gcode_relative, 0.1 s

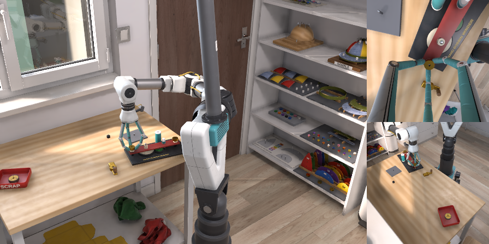R 485 -202 837, -1 0 -100, -69 73 1, 23, tips 0 -15 198, 18 11 199, -15 10 199. Base. Camera -378 1152 1854, 35 -80 -49, -91 -41 1

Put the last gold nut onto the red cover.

G91 G1 X-0.4 Y-0.2 Z0.3 A0.0 B0.1 C-12.9 S8.3
